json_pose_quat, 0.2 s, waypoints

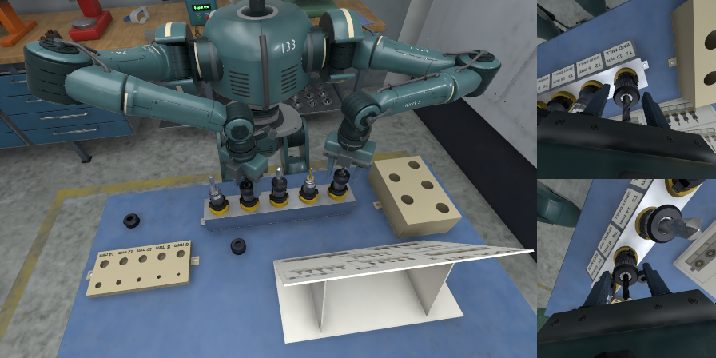R 325 -78 148, 1 0 -100, 69 72 0, 56. L 325 177 146, 0 0 -100, 55 83 0, 56. Base. Camera 760 -65 690, -64 6 -77, 13 99 -3
{"right": {"position": [0.325, -0.078, 0.148], "rotation": [0.005, 0.373, 0.928, 0.000], "gripper": 0.056}, "left": {"position": [0.325, 0.177, 0.146], "rotation": [0.001, 0.290, 0.957, 0.001], "gripper": 0.056}, "base": [0.000, 0.000, 0.000]}

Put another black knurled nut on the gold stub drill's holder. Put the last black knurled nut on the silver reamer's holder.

{"right": {"position": [0.325, -0.078, 0.152]}, "left": {"position": [0.325, 0.177, 0.151], "rotation": [0.001, 0.290, 0.957, 0.002]}}
